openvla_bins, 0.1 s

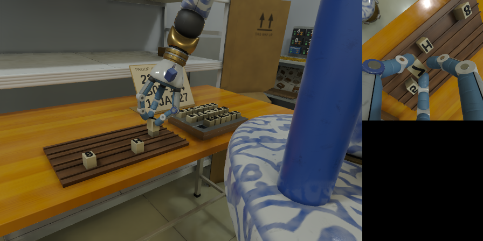R -77 -8 604, -39 91 11, -85 -40 34, 24, tips 0 -23 146, 13 8 143, -18 13 146. Base. Camera 315, 5 -93 -37

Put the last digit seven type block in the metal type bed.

143 124 139 128 128 128 17 128 128 128 128 128 128 128 128 128 128 128 128
